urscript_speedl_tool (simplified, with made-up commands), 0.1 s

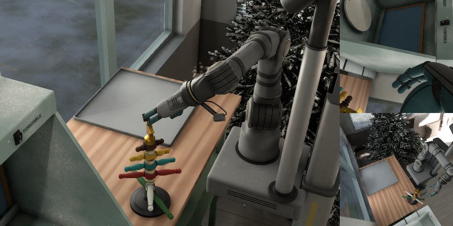R -7 763 987, -25 81 53, -91 -1 -42, 52, tips 13 7 104, 17 72 106, 4 72 105. Base. Camera 1149, 1 60 80, 100 -2 0

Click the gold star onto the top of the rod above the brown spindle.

halt
